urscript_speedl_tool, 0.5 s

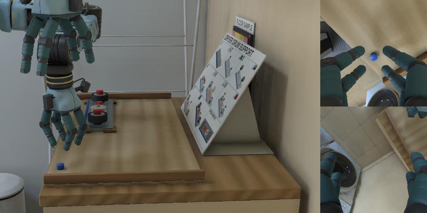R -181 168 840, 0 100 0, 50 0 87, 112, tips 19 -66 131, 19 66 131, -19 66 131, -19 -66 131. L -220 398 1037, 3 100 4, 82 0 -57, 27, tips 19 22 131, 19 -21 131, -19 -21 131, -19 22 131. Base. Camera 473, 0 29 96, 100 -1 0

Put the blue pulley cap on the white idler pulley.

speedl(in_tool([0.000, 0.000, 0.000, 0.00, 0.00, 0.00]), a=5) # right
rq_move(0) # right
set_thumb([0.000, 0.000, 0.000]) # right
set_index([0.000, 0.000, 0.000]) # right
set_middle([0.000, 0.000, 0.000]) # right
set_ring([0.000, 0.000, 0.000]) # right
speedl(in_tool([-0.004, 0.001, 0.065, 0.00, 0.00, 0.00]), a=5) # left
rq_move(194) # left
set_thumb([0.000, 0.000, 0.000]) # left
set_index([0.000, 0.000, 0.000]) # left
set_middle([0.000, 0.000, 0.000]) # left
set_ring([0.000, 0.000, 0.000]) # left
set_base([0.000, 0.000, 0.000])
